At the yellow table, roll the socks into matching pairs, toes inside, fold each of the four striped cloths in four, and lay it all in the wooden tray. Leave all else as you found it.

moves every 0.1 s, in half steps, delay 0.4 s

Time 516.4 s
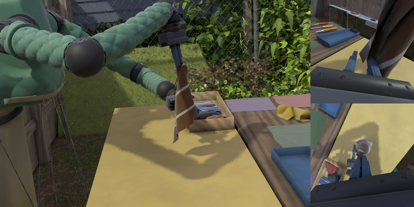C516 R515577654516597483427500431003e438546560 L527625652546524415412500452028e465614820

hold
hold
hold
L497496499500500500472
hold
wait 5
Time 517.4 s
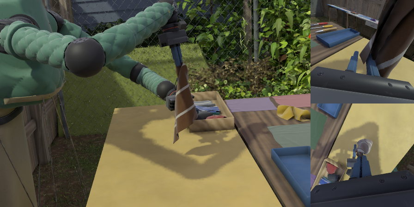C516 R515577654516597483427500431003e438546560 L527625651546524415412500452012e465614819

hold
hold
hold
hold
hold
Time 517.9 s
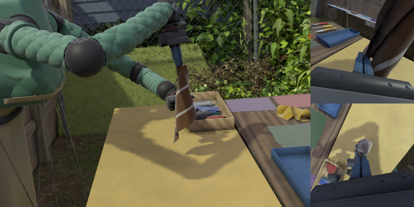C516 R515577654516597483427500431003e438546560 L527625651546524415412500452002e465614819

hold
hold
hold
hold
R496496501500494500500 L497496505502500499500e514480498
